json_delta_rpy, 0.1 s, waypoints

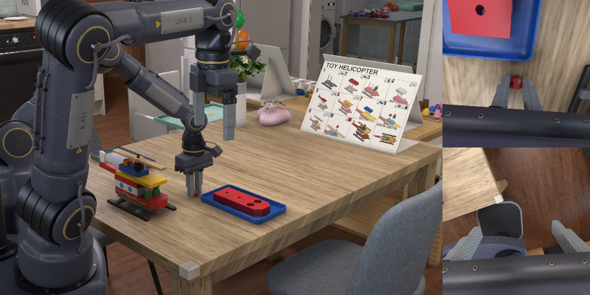R 386 -203 357, 0 0 -100, 0 -100 0, 110. L 564 237 16, -1 0 -100, -96 -27 0, 19. Base. Camera -161 -1186 693, 47 82 -32, 87 -50 0

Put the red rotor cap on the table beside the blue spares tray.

{"right": {"position": {"x": 0.7, "y": 0.3, "z": -0.3}, "rotation": {"roll": 0.0, "pitch": -0.1, "yaw": 0.0}}, "left": {"position": {"x": 0.2, "y": 0.1, "z": 0.2}, "rotation": {"roll": -0.1, "pitch": -0.3, "yaw": 0.7}, "grip": 0.33}, "base": {"forward": 0.4, "left": 0.8, "turn_left": 0.0}}
